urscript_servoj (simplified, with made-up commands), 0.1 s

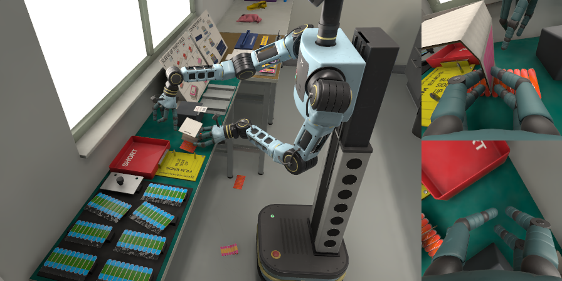R joints 59 6 -38 44 38 -73 63, 680 -117 871, 32 17 -93, 72 -68 12, 12, tips 18 2 126, 19 30 131, -19 11 131, -19 -73 128. L joints 6 -3 -52 82 -70 -52 160, 521 -39 837, 97 0 -25, -5 -98 -18, 0, tips 19 3 129, 19 -8 130, -19 -20 131, -19 12 131. Torso joints 712. Base. Camera 335 1083 1675, 9 -79 -60, -100 -8 -3
right: servoj([1.0319, 0.1021, -0.6699, 0.7635, 0.6608, -1.2774, 1.0938])
right: rq_move(228)
right: set_thumb([0.018, 0.002, 0.126])
right: set_index([0.019, 0.030, 0.131])
right: set_middle([-0.019, 0.011, 0.131])
right: set_ring([-0.019, -0.073, 0.128])
left: servoj([0.1076, -0.0594, -0.9012, 1.4255, -1.2250, -0.9145, 2.7954])
left: rq_move(255)
left: set_thumb([0.019, 0.003, 0.129])
left: set_index([0.019, -0.008, 0.130])
left: set_middle([-0.019, -0.020, 0.131])
left: set_ring([-0.019, 0.012, 0.131])
set_torso([0.712])
set_base([0.000, 0.000, 0.0000])

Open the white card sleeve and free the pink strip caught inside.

right: rq_move(229)
right: set_ring([-0.019, -0.074, 0.128])
left: servoj([0.1084, -0.0579, -0.9041, 1.4183, -1.2348, -0.9129, 2.8116])
left: set_thumb([0.018, -0.019, 0.115])
left: set_index([0.019, 0.030, 0.097])
left: set_ring([-0.019, 0.011, 0.131])
set_base([0.000, 0.000, 0.0001])
